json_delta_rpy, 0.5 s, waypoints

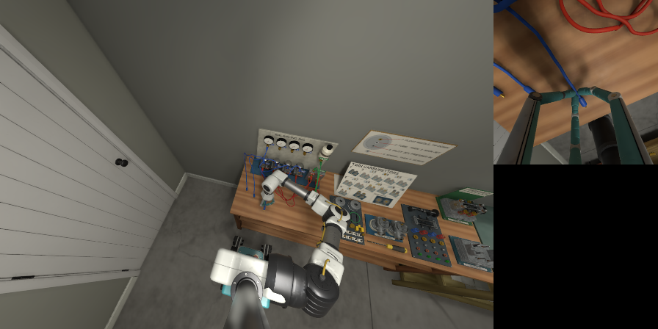R 415 -21 31, -9 0 -100, -85 -52 8, 3, tips 0 -6 199, 10 5 201, -5 1 200. Base. Camera 41 11 1183, 49 13 -86, 25 -97 0

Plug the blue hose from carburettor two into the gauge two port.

{"arm": {"position": {"x": 0.7, "y": 0.0, "z": 11.0}, "rotation": {"roll": -0.1, "pitch": 0.8, "yaw": -0.4}, "grip": 0.11, "thumb": {"thumb_x": 0.0, "thumb_y": 15.8, "thumb_z": -6.9}, "index": {"index_x": -25.4, "index_y": -13.5, "index_z": -11.6}, "middle": {"middle_x": 23.0, "middle_y": -11.1, "middle_z": -11.5}}, "base": {"forward": 0.1, "left": -0.2, "turn_left": 0.0}}
